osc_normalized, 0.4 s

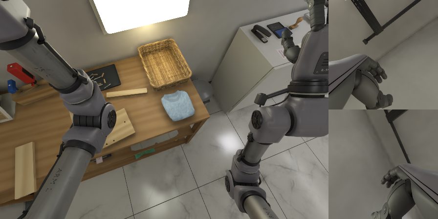R 523 -287 1329, 100 -5 -1, 2 14 99, 68, tips 14 5 124, 24 88 126, 5 88 125, -15 88 121, -37 89 109. L 532 303 1596, 92 31 22, 22 6 -97, 36, tips 15 -21 124, 23 -73 125, 5 -72 125, -13 -73 121, -34 -73 109. Base. Head 0 66. Camera 218 0 1528, 41 0 -91, 0 -100 0

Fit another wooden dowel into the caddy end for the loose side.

[0.000, 0.000, 0.000, 0.000, 0.000, 0.000, -0.43, 0.000, 0.000, 0.000, 0.000, 0.000, 0.000, 0.000, 0.000, 0.000, 0.000, 0.000, 0.000, 0.000, 0.000, 0.000, 0.000, 0.000, 0.000, 0.000, 0.000, 0.000, 0.24, 0.000, 0.000, 0.000, 0.000, 0.000, 0.000, 0.000, 0.000, 0.000, 0.000, 0.000, 0.000, 0.000, 0.000, 0.000, 0.670, 0.261, -0.175, 0.000, 0.000]
